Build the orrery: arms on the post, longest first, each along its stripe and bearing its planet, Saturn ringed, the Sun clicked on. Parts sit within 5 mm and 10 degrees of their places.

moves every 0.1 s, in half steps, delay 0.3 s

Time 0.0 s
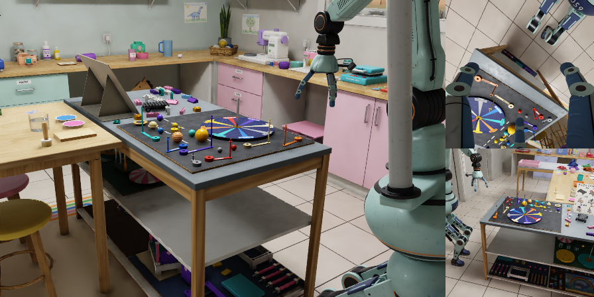C520 R585581614499600500427500432142t500418647i571541647m429541647e618476546

hold
R500494500
R500480500e500482498
R498462502e500464500
R498454502e500454500
R498460500e500456502
R500468500e498458504
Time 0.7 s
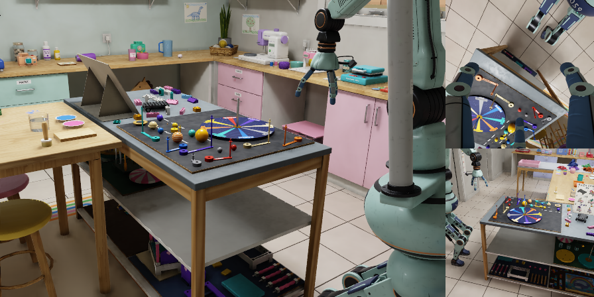C520 R586578614499600500427500432142t500418647i571541647m429541647e619475545

R502486500e498476506
R502498500
hold
hold
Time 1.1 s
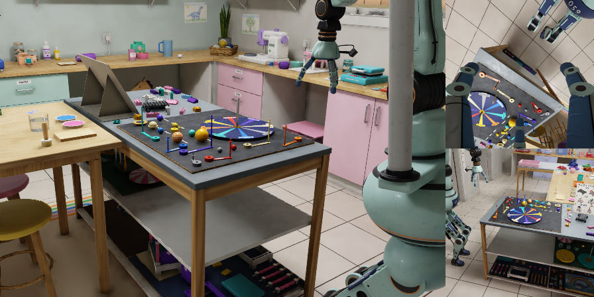C520 R585569615499600500427500432142t500418647i571541647m429541647e618465546

hold
hold
R500500500 B501500502
B502500507
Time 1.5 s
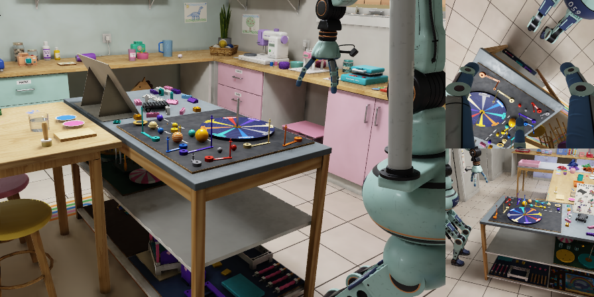C520 R586570614499600500427500432142t500418647i571541647m429541647e618464546

B504500514
B506500520
B507500526
B509499532
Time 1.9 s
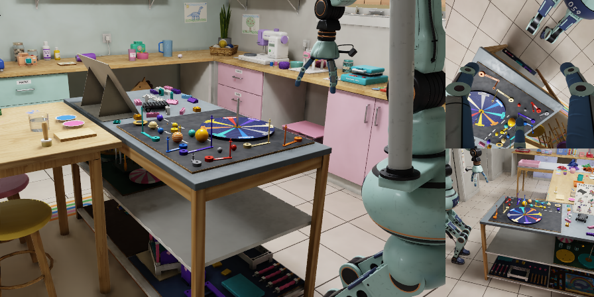C520 R584570614499600500428500431142t500418647i571541647m429541647e618464546

B511499538
B513500543
B514500548
B515500553
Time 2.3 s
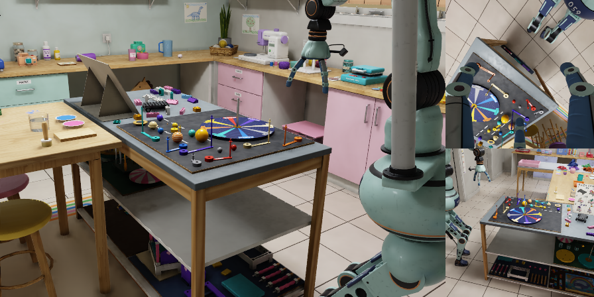C520 R574570613499600500435500424142t500418647i571541647m429541647e614464549

B516500558
B518500562
B519500566
B520500571
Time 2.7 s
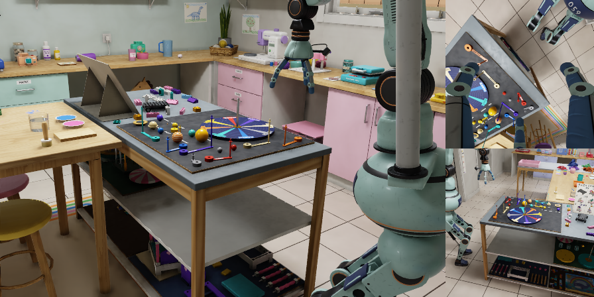C520 R560570609499600500446500416142t500418647i571541647m429541647e610464551

B521500574
B522500576
B523501579
B523501581
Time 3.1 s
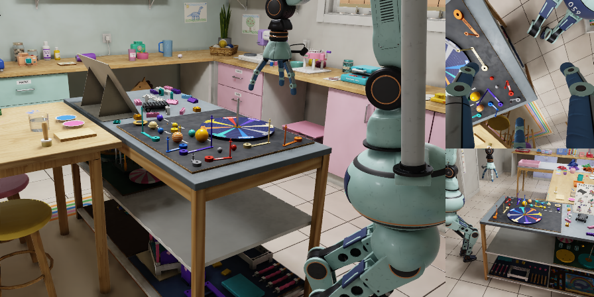C520 R541570600499600500464500407142t500418647i571541647m429541647e602464553

B524501583
B525500585
B524500585
B524501586
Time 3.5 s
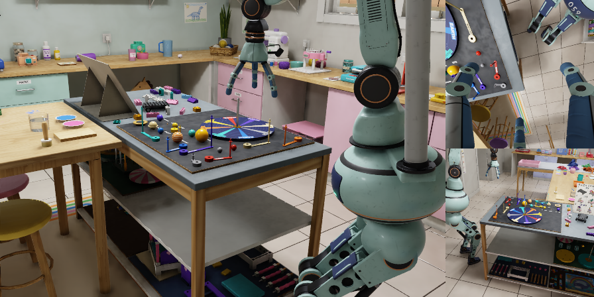C520 R518570582499600500491500400142t500418647i571541647m429541647e588464554

B525501586
B525500584
B524500584
B523501582
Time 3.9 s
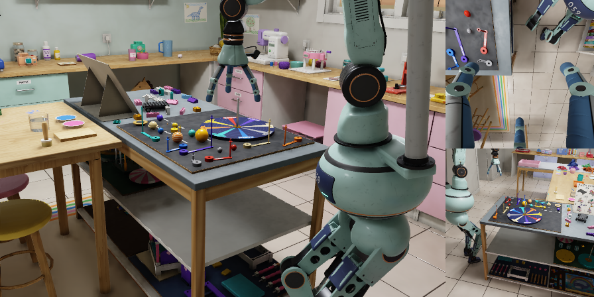C520 R503570561499600500517500401142t500418647i571541647m429541647e578464551

B523501580
B522500578
B521500574
B521500572
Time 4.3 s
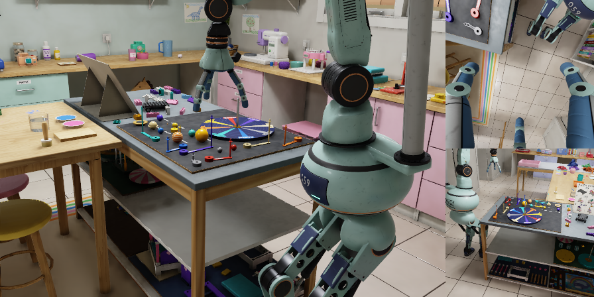C520 R494570540500600500538500407142t500418647i571541647m429541647e570464547

B520500568
B518500564
B517500560
B516500555
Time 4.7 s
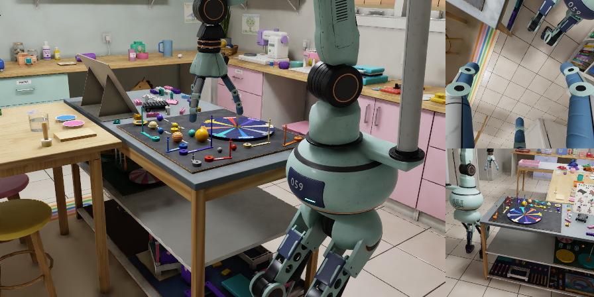C520 R490570517500600499558500418142t500418647i571541647m429541647e562464541

B515500551
B513500546
B511500540
B510500535
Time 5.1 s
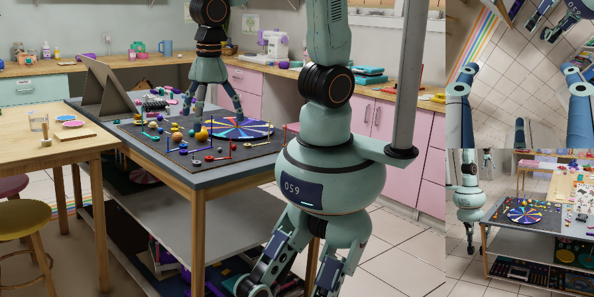C520 R490570496500600499573500431142t500418647i571541647m429541647e556464533

B508500529
B506500523
B505500517
B503499510
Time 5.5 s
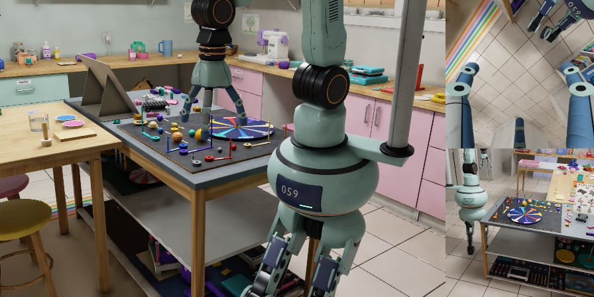C520 R493570485500600499580500439142t500418647i571541647m429541647e554464529

B501499504
hold
hold
hold
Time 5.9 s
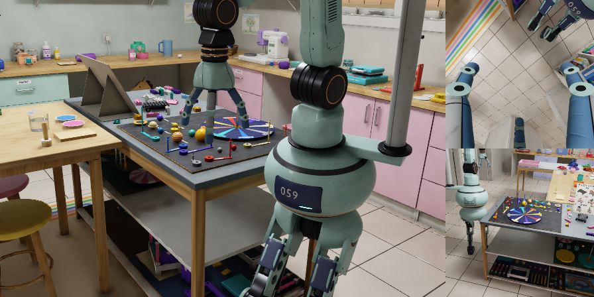C520 R494570482500600499582500442142t500418647i571541647m429541647e554464528

hold
hold
hold
R498498516500510500500t500511500i491495500m509495500
R493500536500520500500t500512500i490494500m510494500
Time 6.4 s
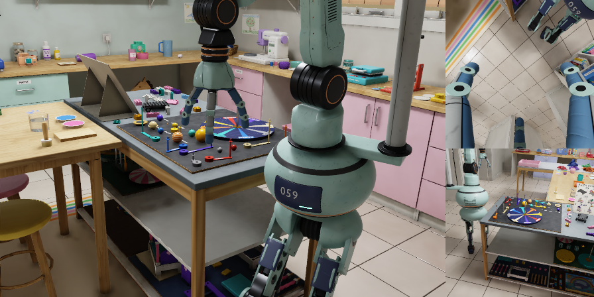C520 R494570482500600499582500442142t500418647i571541647m429541647e554464528

R489506558500532500500t500511500i491495500m509495500
R484512572500542500500t500507499i491495499m509495499
R482520586500550500500t500506500i491495500m509495500
R480526596502556500500t500505500i491495500m509495500
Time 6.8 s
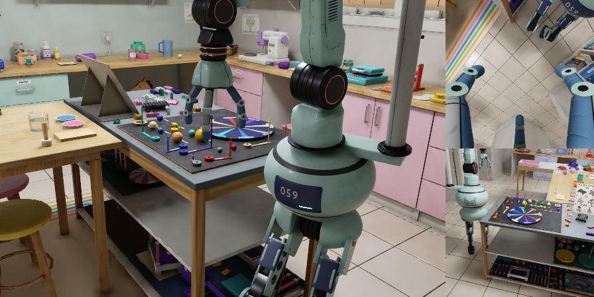C520 R492570489500600499573499431125t500430647i561535647m439535647e556464530

R480530602502558500500t500506500i490494500m510494500
R480532602502558500500t500507500i490494500m510494500
R478532601502558500500t500508500i490494500m510494500
R480532602502558500500t500508500i490494500m510494500
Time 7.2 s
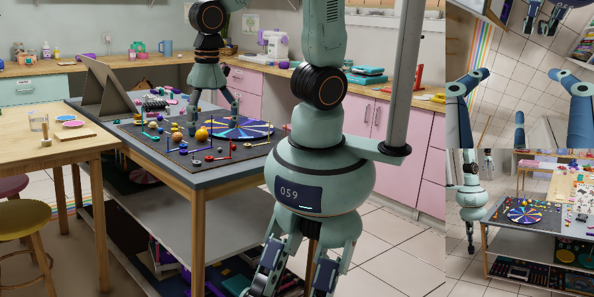C520 R488575506500600499545499411107t500436647i552530647m448530647e557464531

R480534600502558500500t500508500i490494500m510494500
R480536600502558500500t500508500i490494500m510494500
R478534597502556500500t500508500i489494500m511494500
R478534599504558500500t500511500i489494500m511494500
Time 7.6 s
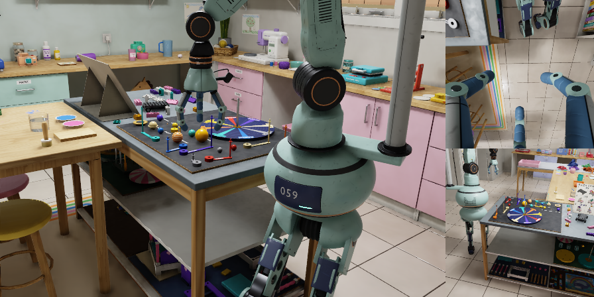C520 R483583531500600498497498400079t500447647i539522647m461522647e550464531

R478536599504558500500t500512500i495497500m505497500
R480538598502556500500t500512500i496498500m504498500
R478540599502556500500t500512500
R478538599502556500500t500502499i494496498m506496498
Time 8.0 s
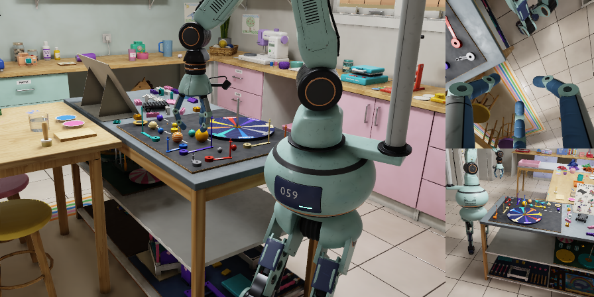C520 R479589550500600499460499408056t500457647i528516647m472516647e541466533

R478538599502558500500t500504500i499499500m501499500
R478540599502558500500t500503499i496498499m504498499
R478542599502556500500t500505499i497498499m503499499
R480542596504556500500t500502500i501501500m499501500
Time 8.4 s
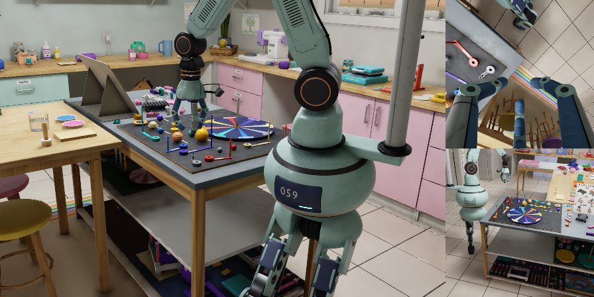C520 R475597571500600499426499433043t500467646i524514646m476514646e528470542

R480544596504556500500
R478544595502554500500
R478546593502554500500
R480550594502554502500
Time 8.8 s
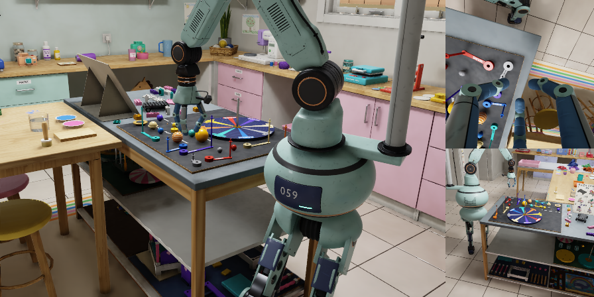C520 R470606593500600499404500471038t500471646i523513646m477513646e516477555

R482548584502548502500
R484546572502538500500
R489542554502522500500
R491534536
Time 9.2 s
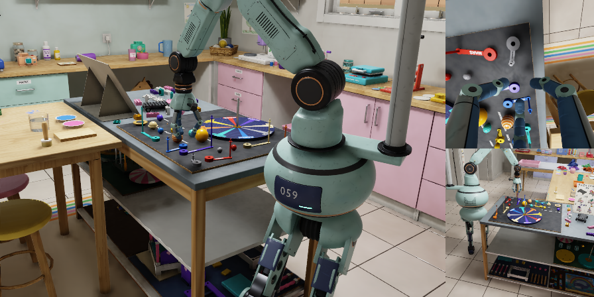C520 R465618615500600499401500515041t500471646i525514646m475514646e506491574

R496522518
R498512508
R500506502
hold
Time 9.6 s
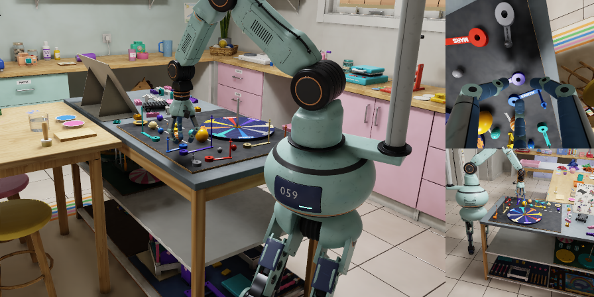C520 R464625624500600499403501524041t500471646i525514646m475514646e503497580

hold
hold
hold
R502510498
R504522496
